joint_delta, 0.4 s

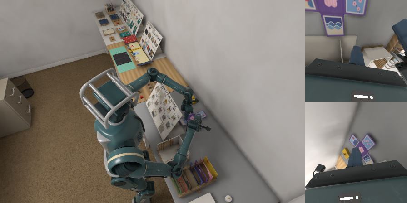R joints 49 2 -52 78 -146 62 82, 577 109 157, 49 52 -70, -27 -67 -69, 0. L joints 86 43 -101 86 -72 69 41, 491 175 137, -11 -33 -94, 8 -94 32, 0. Torso joints 448. Base. Camera 169 -608 1297, 7 65 -75, 98 -17 -6

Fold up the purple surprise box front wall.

R487417504297584358399501 L444430463385525522506501 T503 B500500500
